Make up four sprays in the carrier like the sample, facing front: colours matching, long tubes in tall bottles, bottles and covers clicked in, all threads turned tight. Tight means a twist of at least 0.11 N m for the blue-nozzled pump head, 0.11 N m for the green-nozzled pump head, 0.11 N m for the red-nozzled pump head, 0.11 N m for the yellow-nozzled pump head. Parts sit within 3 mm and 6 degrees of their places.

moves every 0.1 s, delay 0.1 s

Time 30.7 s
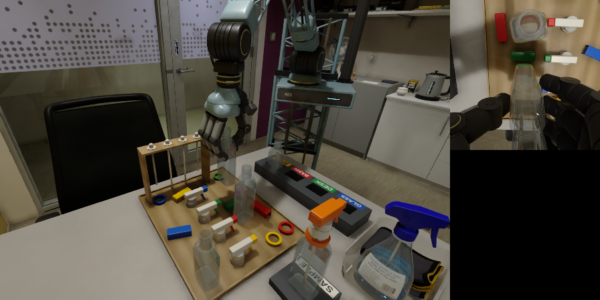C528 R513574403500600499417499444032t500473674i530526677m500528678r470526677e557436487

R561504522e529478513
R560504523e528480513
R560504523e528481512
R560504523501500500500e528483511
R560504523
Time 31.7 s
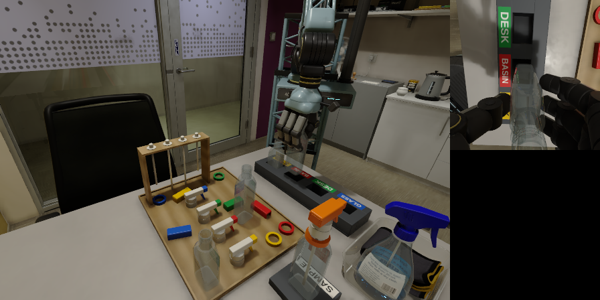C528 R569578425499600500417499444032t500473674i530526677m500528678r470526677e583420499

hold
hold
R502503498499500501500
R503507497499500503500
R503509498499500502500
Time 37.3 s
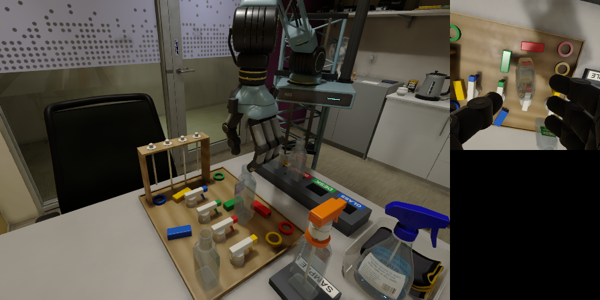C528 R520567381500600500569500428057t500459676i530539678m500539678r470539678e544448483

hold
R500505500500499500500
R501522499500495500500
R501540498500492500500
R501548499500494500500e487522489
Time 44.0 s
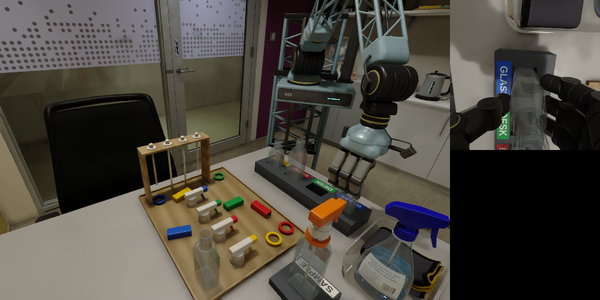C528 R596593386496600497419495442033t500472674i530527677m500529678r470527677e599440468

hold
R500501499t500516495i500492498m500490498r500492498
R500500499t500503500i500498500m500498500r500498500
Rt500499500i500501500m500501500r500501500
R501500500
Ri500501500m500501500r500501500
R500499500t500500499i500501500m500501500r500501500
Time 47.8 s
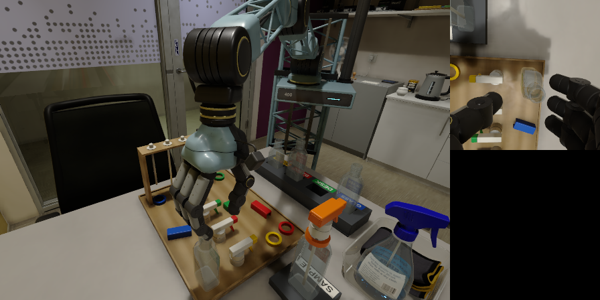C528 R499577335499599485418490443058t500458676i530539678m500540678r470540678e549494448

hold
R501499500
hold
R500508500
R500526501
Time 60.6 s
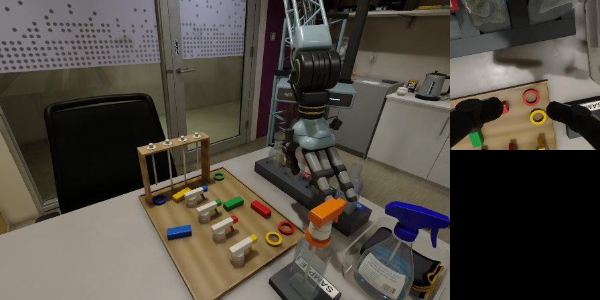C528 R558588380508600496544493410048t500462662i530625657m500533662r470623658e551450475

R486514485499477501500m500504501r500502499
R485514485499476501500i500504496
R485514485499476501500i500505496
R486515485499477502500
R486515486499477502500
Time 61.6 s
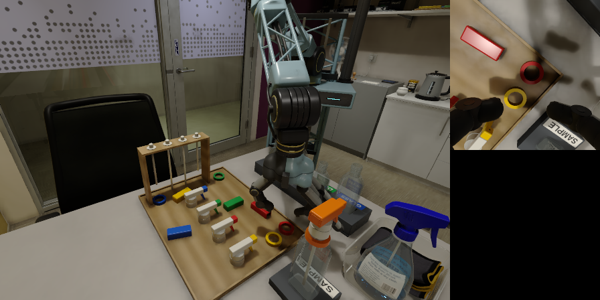C528 R543603365506600500597495476050t500462660i530625657m500536662r470625657e536477464

R491511490499484501500
R493508492499488501500
R496505496499494501500
R498502499499498500500
hold
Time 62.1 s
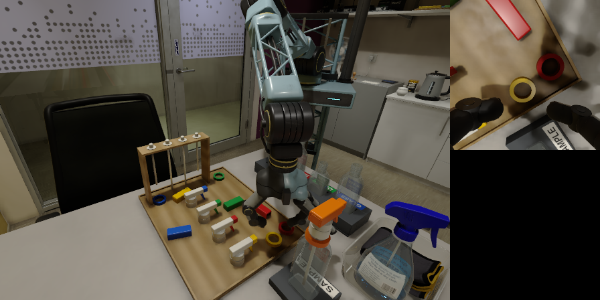C528 R539608361504600500600496498050t500462660i530625657m500536662r470625657e534483462

hold
R501516500
R500531499
R500531499
R500516499
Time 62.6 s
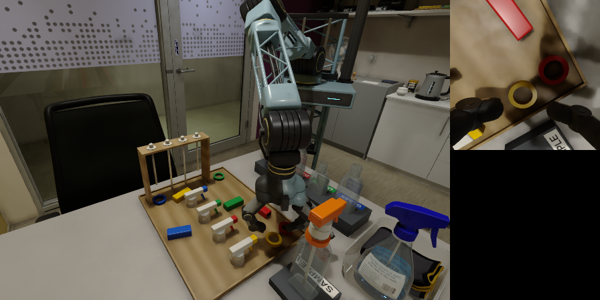C528 R539616360505600500600495498050t500462660i530625657m500536662r470625657e534489460

R500504501
hold
hold
hold
hold
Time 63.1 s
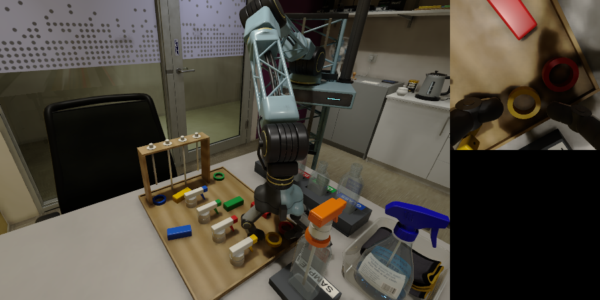C528 R539619361505600500600495498050t500462660i530625657m500536662r470625657e534489460

hold
R500501500
R500504500
R500506500
R500506500
R500505500
R500506500
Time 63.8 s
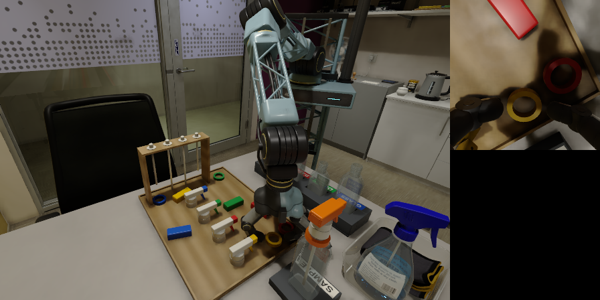C528 R539621360505600500600495498050t500462660i530625657m500536662r470625657e534491459

R500499500t500499500
hold
hold
hold
R500500500
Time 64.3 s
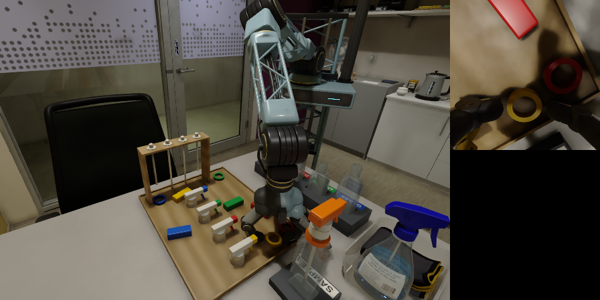C528 R539621360505600500600495498051t500462660i530625657m500536662r470625657e534491459

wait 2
R500499501
Rt500504498m500496498
Rt500507498m500493498
Rt500510498m500490498
Rt500499500m500501500
Rt500503499i500498502m500494498r500498501
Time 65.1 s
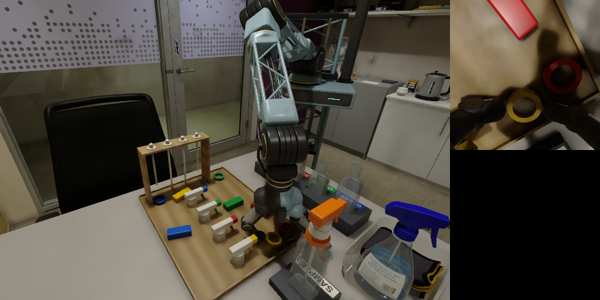C528 R539621361505600500600495498037t500468658i530625657m500529660r470625657e534490459

Rt500505500i500500499m500497500r500500499
Rm500494500r500501499
Rt500502500m500500501
R500500500t500500499i500502498m500496498r500499501
Rt500501498i500501499m500494497r500493506
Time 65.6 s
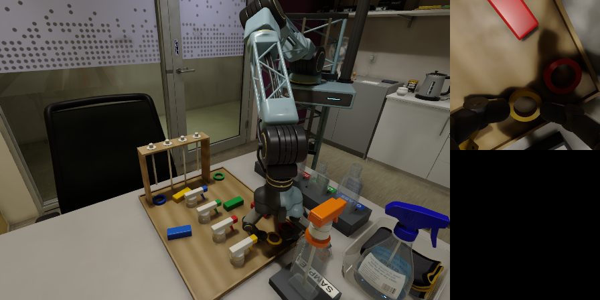C528 R539620361505600500600495498034t500470659i530620661m500528661r470625656e534490459

Ri500499501r500493506
Rt500503499i500498502m500494498r500492506
Rt500504499i500497502m500493498r500492506
Ri500496503m500493497r500492506
Rt500505498i500495504m500492497r500492505
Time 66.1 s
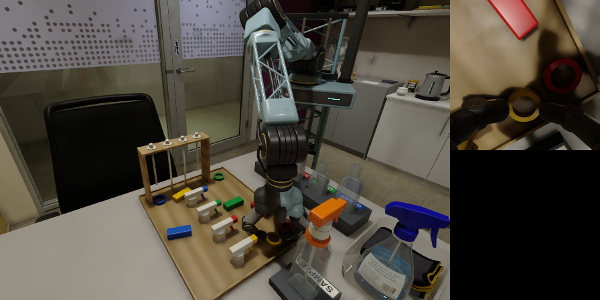C528 R539620361505600500600495498033t500470658i530616664m500527660r470615665e534490459

R500491500t500506498i500492505m500491496r500492505
R500474501i500493505m500490496r500492505
R501455504r500492505
R503443510i500494503r500492505
R505440519500499500500i500496502r500492504
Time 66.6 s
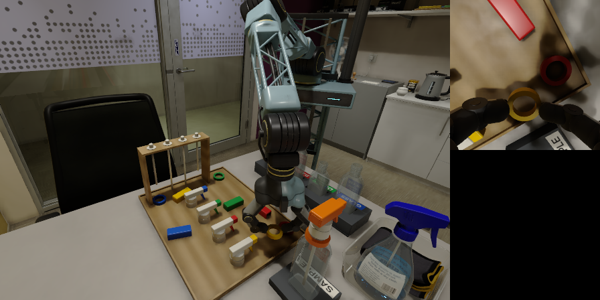C528 R539607362505600499600495498033t500470658i530608670m500526660r470603672e535479464

R506442528
R508448539501498500500i500495502r500496502e500452538
R511456548e500453542
R512465554501498499500i500494503r500498501
R513471558501498499500i500494503
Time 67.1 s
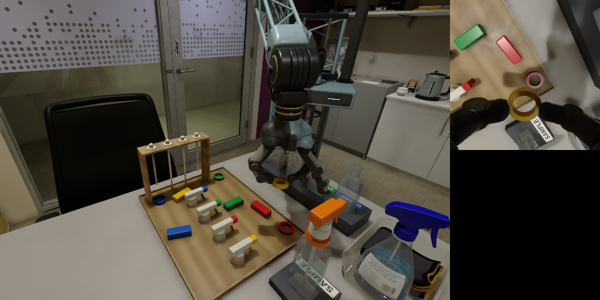C528 R543580381504600499600496500033t500470658i530600674m500526660r470596676e536453485

R513476561501498499500
R513481563501498500500
R514486561501498499500
R513491557502498499500
R511495549502498499500e510479534
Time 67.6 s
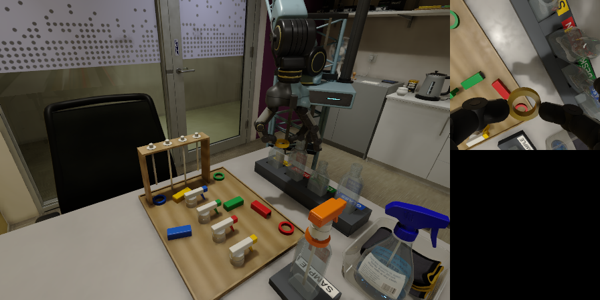C528 R550570412504600499600496504033t500470658i530595676m500526660r470595676e543432509

R509498541e508484527
R509504541501498499500e509486524
R510511546e511486524
R509519544501499500500e506491517
R506526531501499500500e498500503
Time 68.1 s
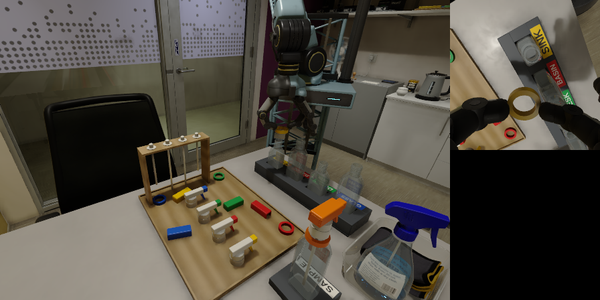C528 R554572436504600500600496507033t500470658i530595676m500526660r470595676e548424522

R504525515
R502514506
hold
hold
hold
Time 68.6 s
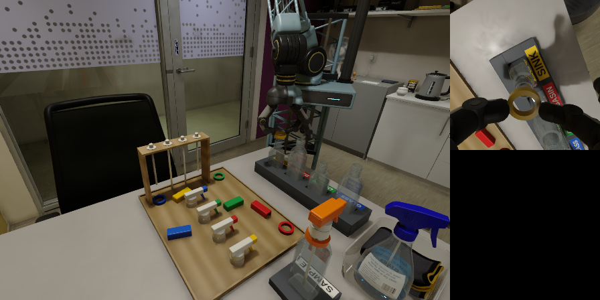C528 R556580442504600500600496508033t500470658i530595676m500526660r470595676e546425520

R500507503498500501500
R501512506496500503500
R501512505
R501507502
R500505500
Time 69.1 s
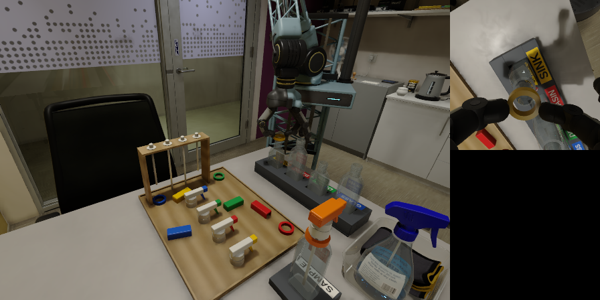C528 R556584444502600497600499508033t500470658i530595676m500526660r470595676e548425519

R500505500
R500507500
R500509500
R500513500
R500516500
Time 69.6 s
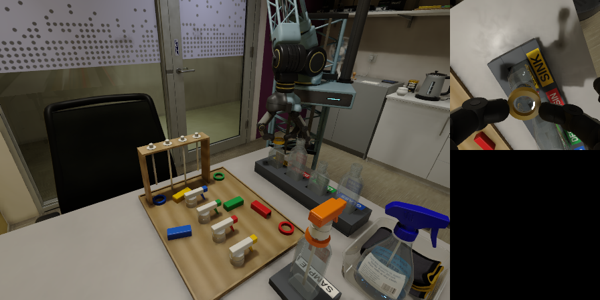C528 R556588444502600497600499508033t500470658i530595676m500526660r470595676e546427516

R500515500
R500511500
R500506500
hold
hold
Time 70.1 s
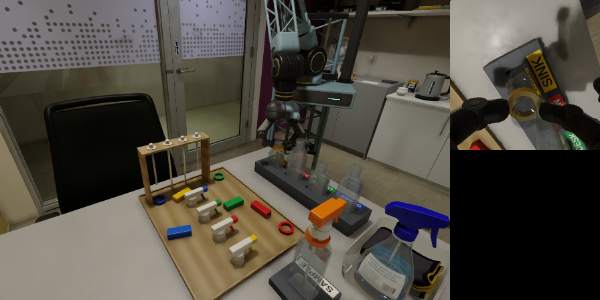C528 R556593444502600497600499508033t500470658i530595676m500526660r470595676e545429512

R500502500t500503499m500495499
Rt500500501m500499500
Rt500499500m500501500
hold
Rt500498500m500502500
R500500500t500498500
R500494500t500494500i500502499m500506501r500502499
R500487500i500516492m500507501r500515492
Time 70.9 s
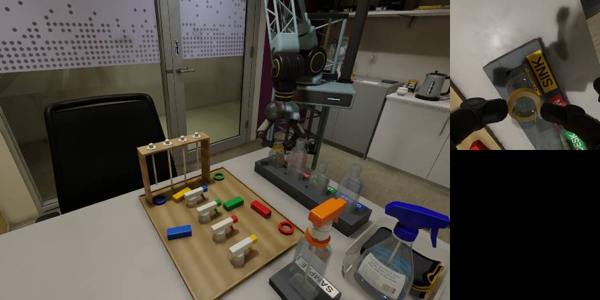C528 R556593444502600497600499508038t500467658i530595676m500529659r470595676e545429512

R500480500t500496500i500520488m500505501r500519489
R500478500t500499500i500521486m500502500r500519488
R500485500i500512490r500516489
R500494500i500510492r500512491
R500500500500500500500r500508493
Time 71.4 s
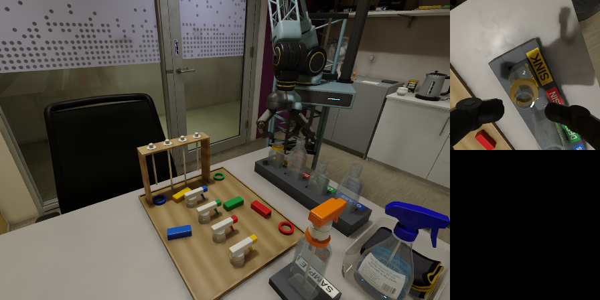C528 R556585444501600497600499508046t500464658i530614666m500533660r470621660e548425518

hold
R499498500r500504496
R491489497i500505496r500503497
R481479493i500505496r500503497
R464474486500501500500i500505496r500503497
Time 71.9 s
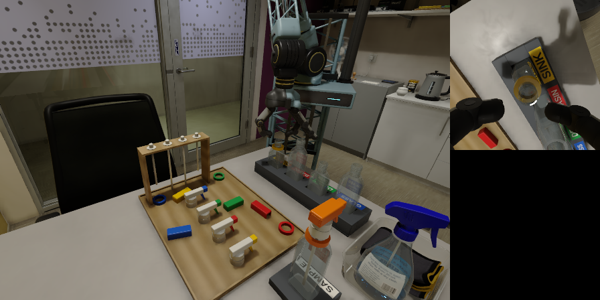C528 R552580442501600497600499508046t500464658i530620661m500533660r470619662e548424521

R451475481501502500500i500504496m500498500r500505495
R442477478501502500500t500504500m500495500
R440479477t500507500m500491500
R439481477500502501500t500510500m500489500
R438485476t500511500m500488500e472520496
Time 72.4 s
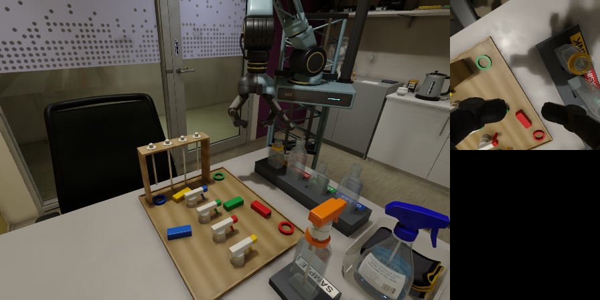C528 R523568431501600498600499505033t500469658i530620661m500526660r470619662e537430524

R437488476500502501500t500511500m500495500
R437491476m500495500
R438493476501502501500t500498499m500497499r500505495
R437495475t500496500m500499500r500506495
R436498475500502501500t500499500m500499500
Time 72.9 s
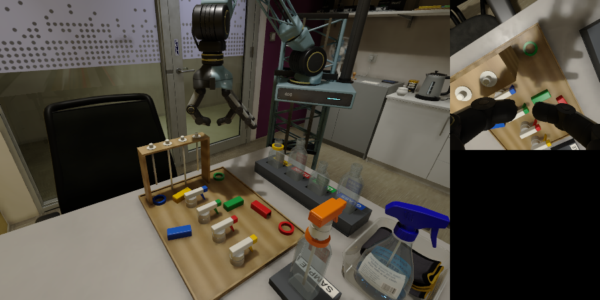C528 R490563418501600499600499502018t500476658i530620661m500518660r470619662e522444518

R436499476500502501500t500499500
R437500476500502502500t500503499i500504497m500496499r500502498
R439501475t500503499i500505496m500500501r500501499
R446503478500501502500m500499500
R457503483t500504499i500500499m500497498r500498501
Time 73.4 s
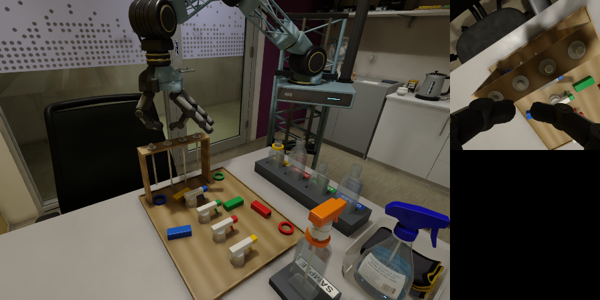C528 R458563405501600500600499499015t500478657i530623658m500517660r470624658e511465504

R476501490500501502500t500502500i500502498m500501500r500501499
R492500496
Ri500503497
Ri500504496
hold
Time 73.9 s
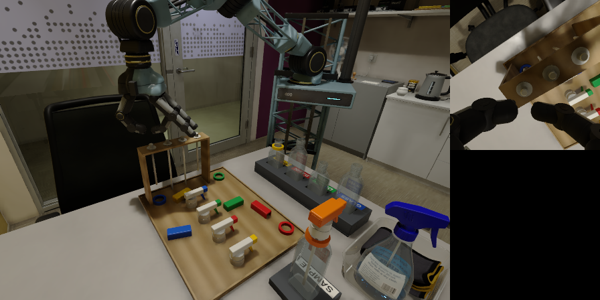C528 R452564403500600500600500498014t500480658i530621660m500517660r470625657e510470500

Ri500503497
R500508500e496505502
R500523501
R499531501i500503497
R500527500
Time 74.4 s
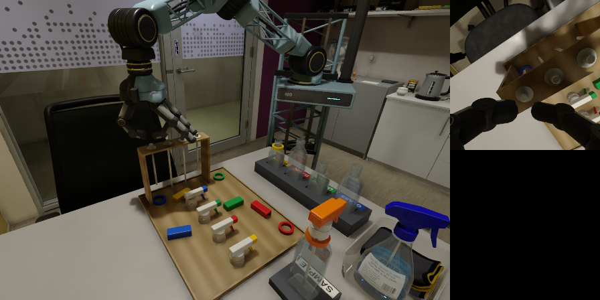C528 R451571403500600500600500498014t500480658i530620662m500517660r470625657e508474500

R501516500i500503497
Ri500503497
Ri500503497
R500501500t500501501i500507494m500499501
Rt500505501m500496501
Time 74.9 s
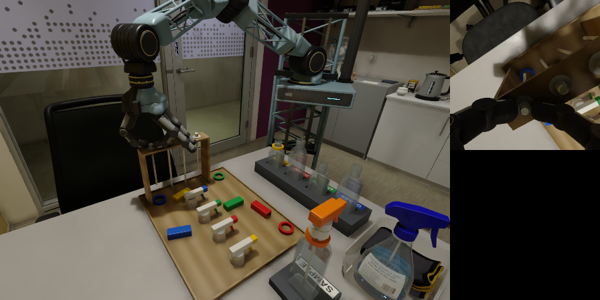C528 R452575403500600500600500498014t500480657i530618663m500517660r470625657e507475500

hold
Rm500495500
Rt500500499i500501499m500499499
Rt500501498i500498501m500496497r500496503
Rt500503497i500494505m500493496r500493506
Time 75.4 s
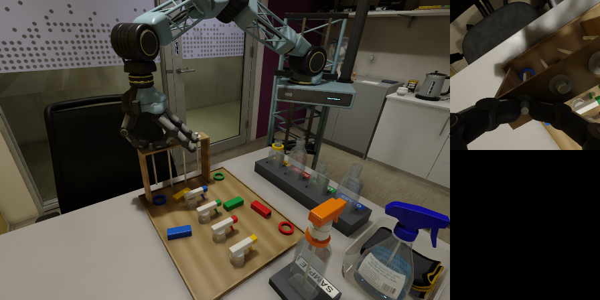C528 R452575403500600500600500498008t500483658i530624658m500515660r470624657e507475500

Rt500504498i500493506m500492496r500493506
Ri500492506r500492506
Rt500504498i500492506r500492506
Ri500492506r500492506
Ri500492505r500492505
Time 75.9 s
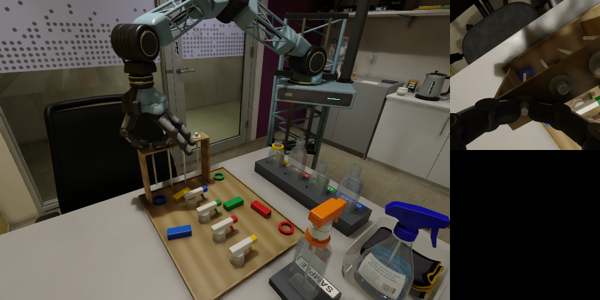C528 R452576403500600500600500498007t500483657i530613666m500513659r470613666e507475500

Ri500492505m500493497r500492505
R500497500i500492505r500492505
R500482500i500492505r500492505
R500463500t500505498i500492505r500492505
R500445500
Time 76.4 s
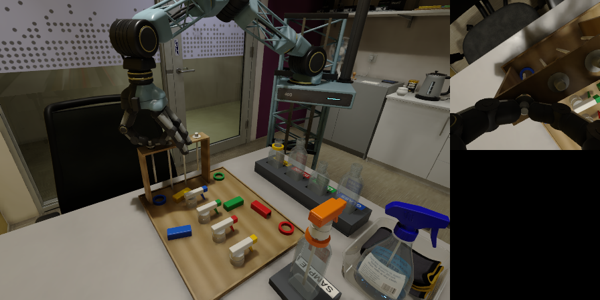C528 R451568403500600500600500498007t500483657i530601674m500513659r470601674e509472500

R501437500
R500438500
R502446501i500500499m500492497r500500499e508488500
R509460503
R518474507
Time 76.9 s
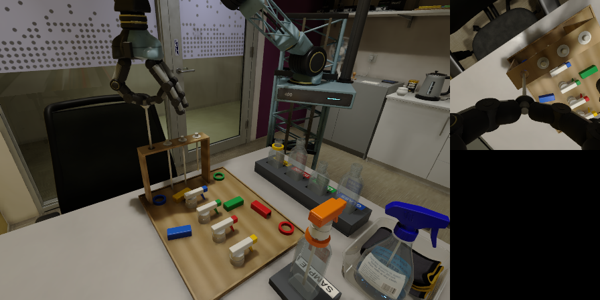C528 R453539404500600500600500498006t500483657i530598675m500513660r470597675e514462502

R534483513500499500500i500497501r500497501
R547488518
R557491522500498499500
R562494523
R564499524501498499500
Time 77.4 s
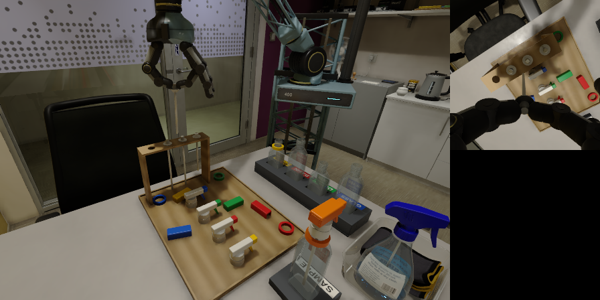C528 R477533413499600499600501500006t500483657i530595676m500513660r470595676e526442517

R565502524e530466527
R564505524500498499500
R563508524
R563510524501498499500
R563513524501498499500
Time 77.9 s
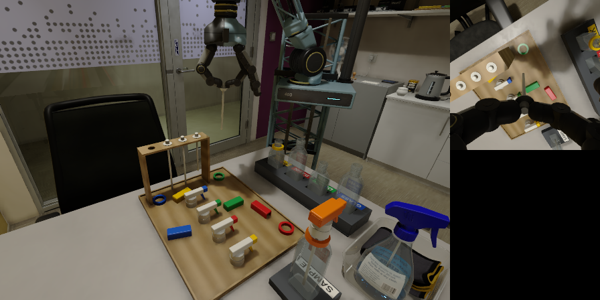C528 R511536426499600500600501504006t500483657i530595676m500513660r470595676e544424529

R563515523
R562516524500498498500
R562517523
R561518523500498499500
R555516520e527489507
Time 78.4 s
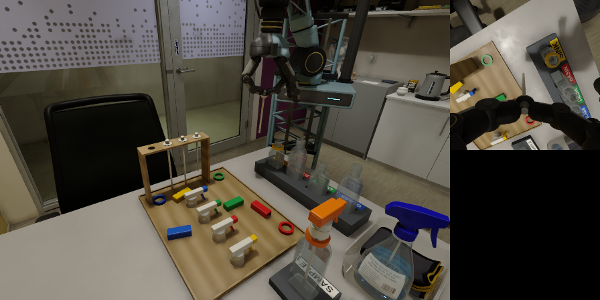C528 R543545439499600499600501507006t500483657i530595676m500513660r470595676e563414536

R545514516e520493505
R526509510501499499500e511496502
R510503504
hold
hold
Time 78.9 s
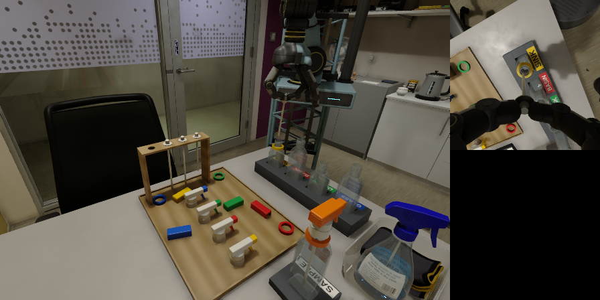C528 R556549444499600500600501508006t500483657i530595676m500513660r470595676e570412537

R500500499
hold
R499501500499500499500
R499504501499500497500
R499507501499500496500
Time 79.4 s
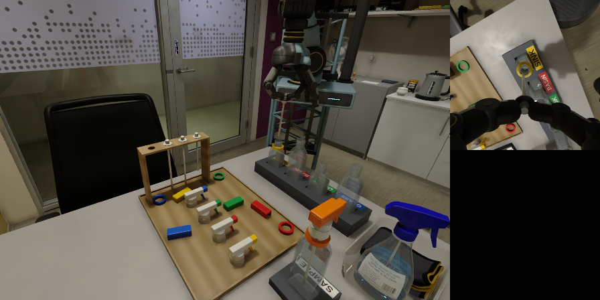C528 R556550444501600499600499508006t500483657i530595676m500513660r470595676e568412537

R499508500
R499509500
R500512500
R500518500
R500525500
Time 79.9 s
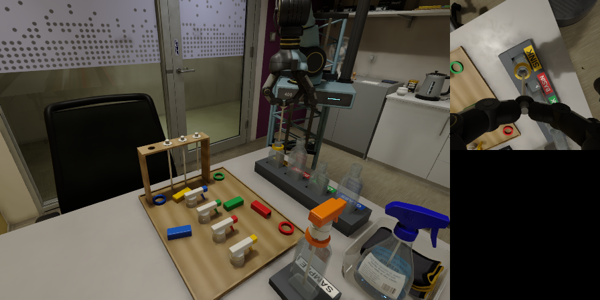C528 R555556444504600499600496508006t500483657i530595676m500513660r470595676e562415535

R500533501
R500543500
R500547500
R501543500
R500533501
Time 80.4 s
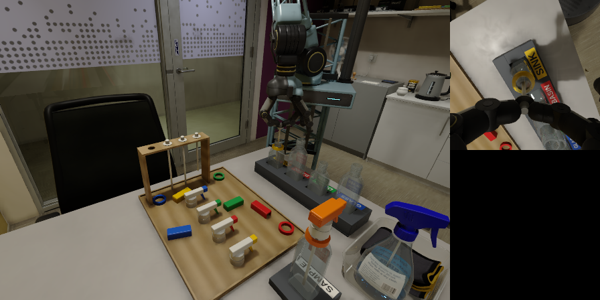C528 R555578444504600499600496508006t500483657i530595676m500513660r470595676e550423523

R500523500
R500516500
R500510500
R500506501
R500503500
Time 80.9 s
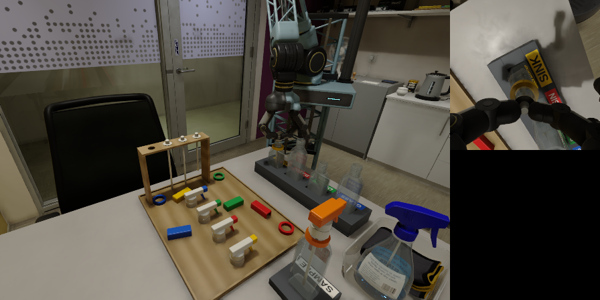C528 R555586444504600499600496508006t500483657i530595676m500513660r470595676e547426517

hold
R500500500
hold
Rt500502499m500495497
R500501500t500501500m500499500
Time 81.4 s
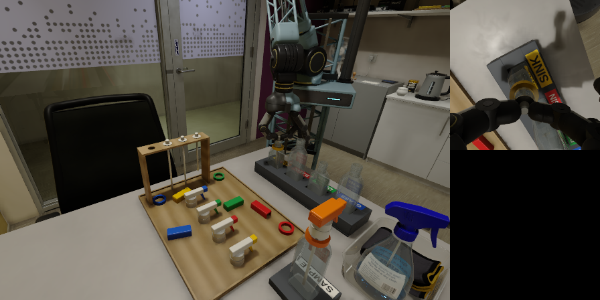C528 R555586444504600499600496508006t500483657i530595676m500513660r470595676e547426517

Rt500499500m500501500
R500500500
Rt500499500m500501500
Rt500498500
R500499500t500495500m500504500
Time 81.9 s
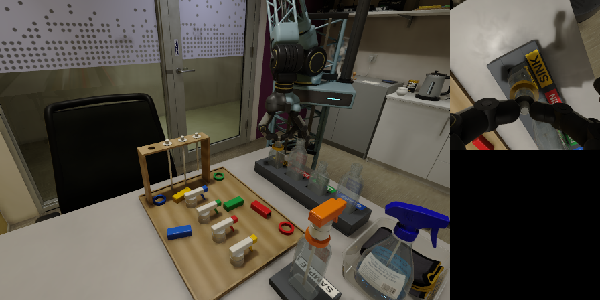C528 R555586444504600499600496508010t500482657i530595676m500515660r470595676e547426517

R500496500t500493500i500513493m500507500r500514493
R500493500t500495500i500517491r500517491
R500491501t500498500i500517490m500503500r500517490
R500491500i500516489r500516489
Ri500514490r500514489
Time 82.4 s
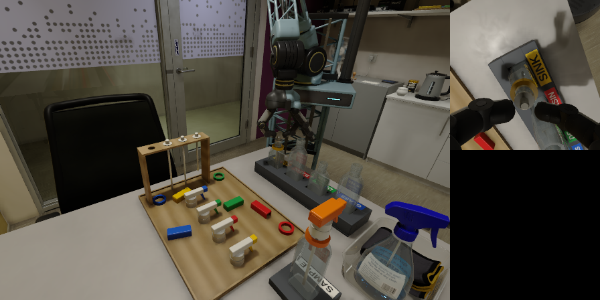C528 R556583444504600499600496508021t500476657i530613666m500521660r470613666e548425519

R500498500
Ri500506495r500506495
Ri500502498
R500497497t500497501m500503500
R499488490501502500500t500494501m500506500
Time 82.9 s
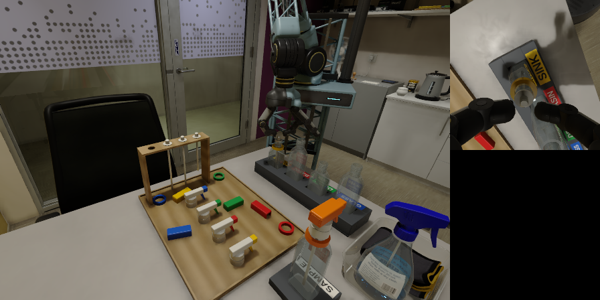C528 R556582444504600499600496508022t500476657i530624658m500521660r470624657e548425519

R498482477503505500500t500490501i500501499m500510500
R496483460504508500500t500488501m500511500
R495489445505510500500t500490502m500510502
R494494439506512499500t500493502e485527456
R494498437506512499500e485533451
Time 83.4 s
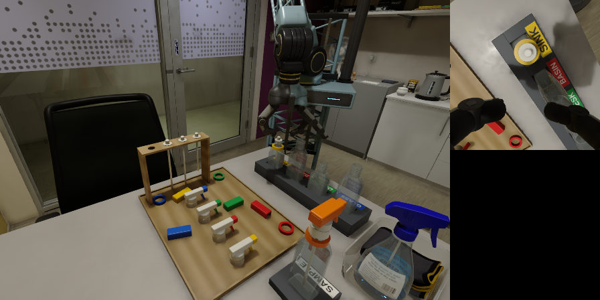C528 R554575422505600506600496493048t500464659i530625657m500535662r470624657e546431506

R494504437506512499500e488537449
R495510438506512499500e491541447
R494516439505512499500e493544447
R494522441505512499500e495548448
R494529444504511499500
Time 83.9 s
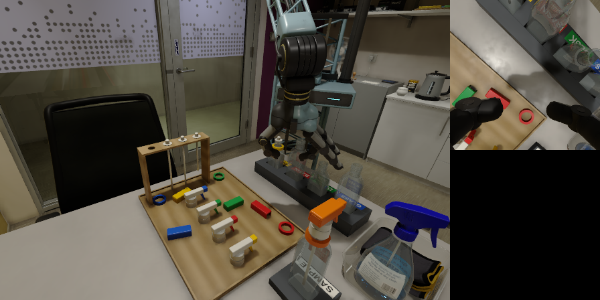C528 R551581390510598516595495470050t500462660i530625657m500536662r470624657e541454479

R495537450503509499500
R496545459503508499500
R497550471502506499500
R498547483500503500500
R498536493
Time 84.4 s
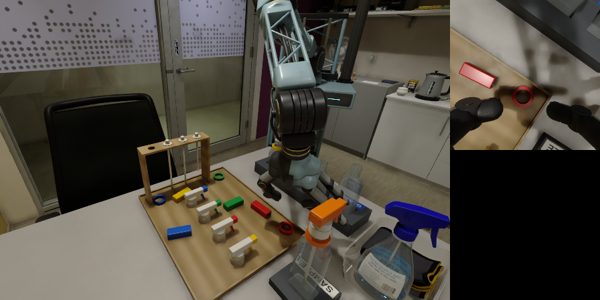C528 R550604371515597521590496458050t500462660i530625657m500536662r470624657e542481458

R499518498
hold
hold
hold
R500516500
